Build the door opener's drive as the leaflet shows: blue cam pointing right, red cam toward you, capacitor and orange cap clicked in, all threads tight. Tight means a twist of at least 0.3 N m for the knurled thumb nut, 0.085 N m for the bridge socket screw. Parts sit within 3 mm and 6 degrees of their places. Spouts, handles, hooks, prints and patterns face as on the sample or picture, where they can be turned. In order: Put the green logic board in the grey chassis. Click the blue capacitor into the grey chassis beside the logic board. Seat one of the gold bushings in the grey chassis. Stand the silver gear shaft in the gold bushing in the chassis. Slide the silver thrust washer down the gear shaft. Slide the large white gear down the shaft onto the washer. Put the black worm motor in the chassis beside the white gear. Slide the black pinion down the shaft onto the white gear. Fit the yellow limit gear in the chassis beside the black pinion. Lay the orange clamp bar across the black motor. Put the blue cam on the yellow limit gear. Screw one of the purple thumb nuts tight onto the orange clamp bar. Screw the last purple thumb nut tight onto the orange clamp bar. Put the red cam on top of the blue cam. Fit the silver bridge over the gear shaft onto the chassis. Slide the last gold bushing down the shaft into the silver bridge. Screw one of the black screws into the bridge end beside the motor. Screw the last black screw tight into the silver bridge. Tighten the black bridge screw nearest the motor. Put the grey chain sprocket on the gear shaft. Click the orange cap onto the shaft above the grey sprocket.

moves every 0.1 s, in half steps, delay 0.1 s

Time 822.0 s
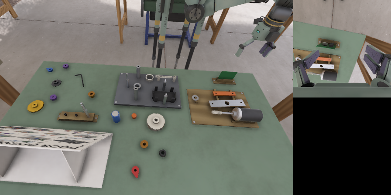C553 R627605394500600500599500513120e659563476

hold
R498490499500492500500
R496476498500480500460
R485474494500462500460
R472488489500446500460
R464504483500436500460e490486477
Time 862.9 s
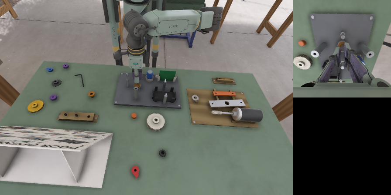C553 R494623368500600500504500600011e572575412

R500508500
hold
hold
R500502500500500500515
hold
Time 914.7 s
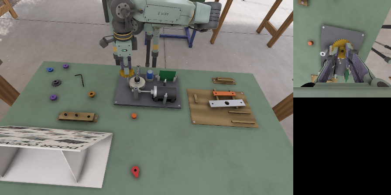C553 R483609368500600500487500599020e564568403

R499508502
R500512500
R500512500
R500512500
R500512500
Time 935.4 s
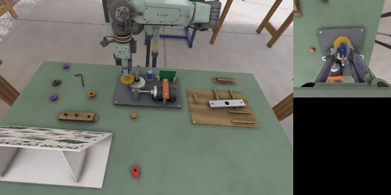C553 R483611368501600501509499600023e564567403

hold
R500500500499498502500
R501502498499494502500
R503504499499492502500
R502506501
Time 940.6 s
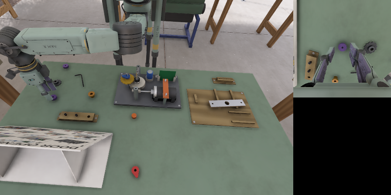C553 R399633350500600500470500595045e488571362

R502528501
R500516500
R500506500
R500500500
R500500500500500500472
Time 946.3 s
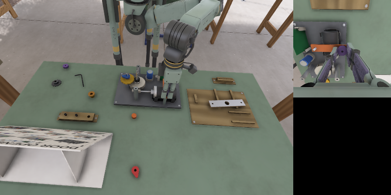C553 R526617345501600500494500400026e572563423

R498502499501618498500
R498502499502620501500
R498502499503618499500
R498502499503622499500
R498502499503620499500e500506494
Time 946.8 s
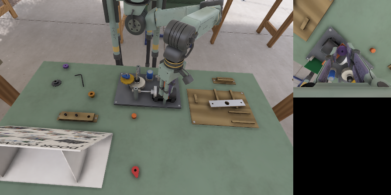C553 R526617345501600499412500452026e574573420

R498502499503622499500
R498502499503622499500e497492497
R498502499503620497500e497494497
R498502499502620496500e496492498
R498502499501622498500e496492498
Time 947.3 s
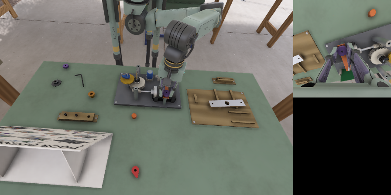C553 R526617344500600499415500553026e574573419

R498502499501622498500
R498502499501618498500e499498497
R498502499501618498500e499500497
R498502499501622498500e499500497
R498502499501618498500e499500497
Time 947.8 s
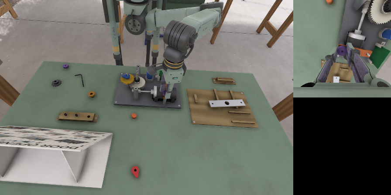C553 R526617344500600499505501600026e574573419

R500502500501620498500
R500502500503622499500e498494499
R500502500503618499500e496490498
R498502499501620498500
R498502499501618498500e497496497
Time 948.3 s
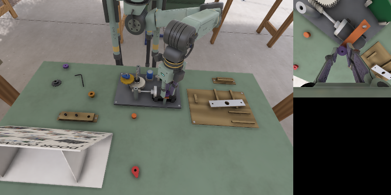C553 R526617345500600499589500545026e574574419

R498502499502620496500
R498502499502612496510
R499502497502570496500
R499502497501530498500
hold
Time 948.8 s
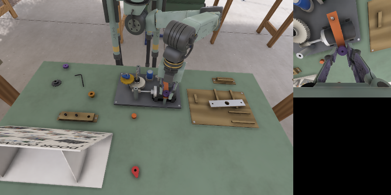C553 R526618344501600499593499463035e574576418

hold
hold
R502498501500450500500
R504498502500402500500e496464516
R504500502498378499500
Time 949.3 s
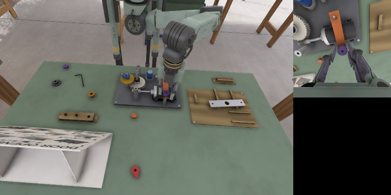C553 R526617344501600500600499493036e574573419

R502500501498374499500
R500500500497376501500
R500500500497374501500
R499500502497378501500e496484505
R500500500499378502500e497490503
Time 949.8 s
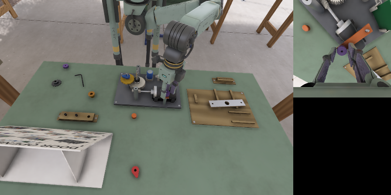C553 R526617345501600499549500587036e572564422

R500500500499378502500e501506498
R500500500498374499500e498498499
R500500500498374499500e502506496
R500500500498376499500
R500500500497376501500e500502500
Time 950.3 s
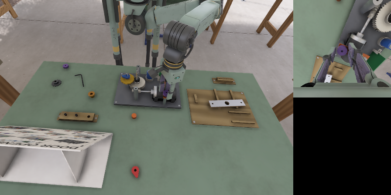C553 R526618345501600500445501583036e572564422

R500500500497376501500e499498502
R500500500499376502500e503508499
R502500501500374500500e498496499
R500500500498374499500e503506499
R500500500498374499500e499496502
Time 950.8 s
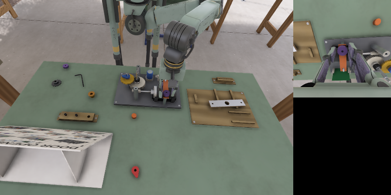C553 R526617345501600500401501488036e572564422

R500500500497376501500e501504498
R500500500499376502500e499498502
R500500500499374502500e503506499
R500500500500376500500e498496499
R500500500498376499500e501504498
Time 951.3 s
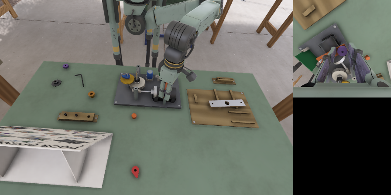C553 R526617345500600500455500410036e572564422

R500500500498372499500e498496499
R500500500498376499500
R500500500500382500484
R499500502500424500500
R500500500499470502500
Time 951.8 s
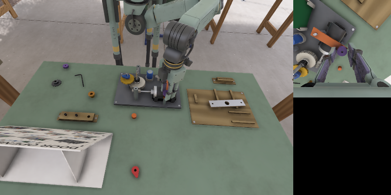C553 R526617345501600500559499420029e570558423

R500500500
hold
hold
R500500500500500500492
hold
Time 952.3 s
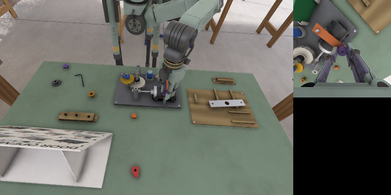C553 R526617345501600500561499421026e570558424

hold
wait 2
R501500498500550500500e509524493
R499500497500598500500
R499500497502620501500
R499500497503624499500
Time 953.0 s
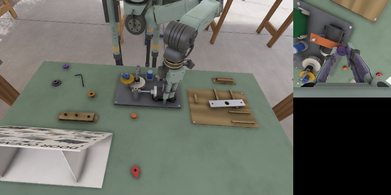C553 R526617345501600499512499401026e572564422

R499500497503626499500e511546483
R499500497503626499500
R498500499503628499500
R498500499503628499500e500508494
R498500499503626499500
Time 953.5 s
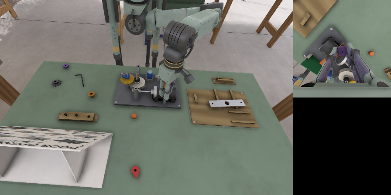C553 R526618344500600499416500445026e574573420

R498500499503626499500e496490498
R500500500503626497500
R500500500503622497500e498500495
R500500500503624497500e497494497
R500500500501626498500
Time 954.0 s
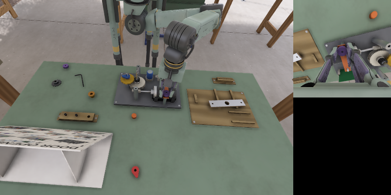C553 R526618344500600500413500550026e574573419

R500500500501626498500e497490501
R500500500501624498500
R500500500501626498500e498494499
R502500501501626498500e499494502
R502500501501624498500
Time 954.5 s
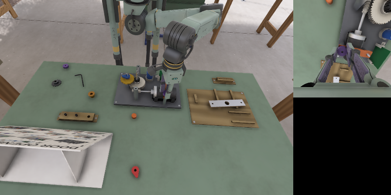C553 R526618344500600500496500600026e574574419

R503500499501624498500e498496499
R503500499501624498500
R503500499501622498500e497490501
R501500498503626499500e498494499
R501500498501624498500
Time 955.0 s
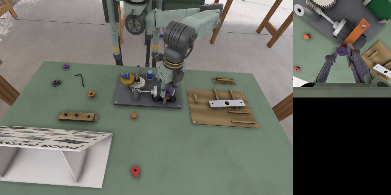C553 R526618345500600499592500540026e574573420

R501500498501626498500
R502500496501618498510
R502500496501576498509
hold
hold
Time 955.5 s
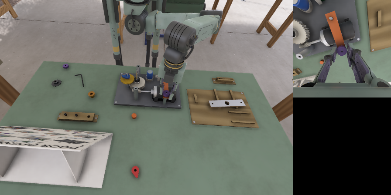C553 R526618344500600500593500463035e575579417

hold
hold
R499500502498452499500e492446519
R499500502498402499500
R499498502498378499500
R500500500499374502500e494474509
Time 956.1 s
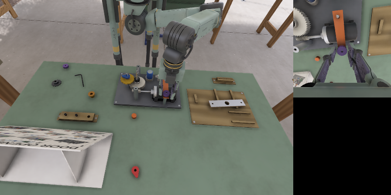C553 R526618345501600499600499494035e574571420

R500500500499378502500
R500500500497376501500
R500500500498374499500e492470510
R500500500498374499500e500498500
R500498500497378501500
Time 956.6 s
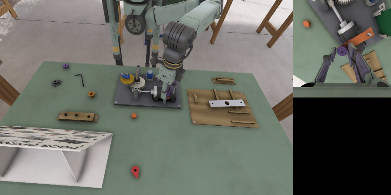C553 R526618345501600500539500592035e572564422

R500500500497376501500e503508499
R502500501500376500500e500500500
R500500500499378502500e502510496
R500500500498376499500e499498502
R500500500498374499500e503508499
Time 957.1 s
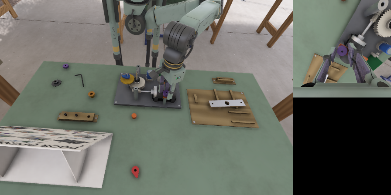C553 R526618345501600500437501577035e572564422

R500500500498374499500e499494502
R500500500497376501500e499498502
R500500500497374501500e497494501
R500500500499378502500e501504498
R500500500500376500500e500498500
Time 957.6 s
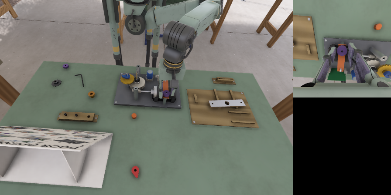C553 R526618345501600499401501488035e572564422

R499500502500376500500e501504498
R499500502498376499500e500500500
R500500500498376499500e502502501
R500500500498374499500e499496502
R500500500497378501500e497494501
